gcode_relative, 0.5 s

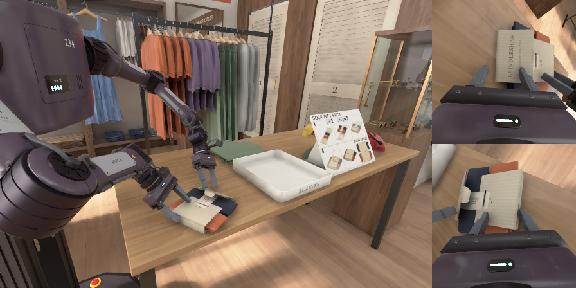R 401 40 31, 66 3 -75, -28 -92 -28, 68. L 484 190 35, 29 -59 -76, -47 -78 42, 68. Base. Camera 522 -526 465, -2 94 -34, 100 3 2

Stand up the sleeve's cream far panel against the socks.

T1 G91 G1 X0.0 Y0.0 Z0.0 A0.0 B0.0 C0.0 S67.8
T2 G91 G1 X-4.7 Y-8.8 Z-2.3 A0.3 B-1.2 C-1.3 S68.4
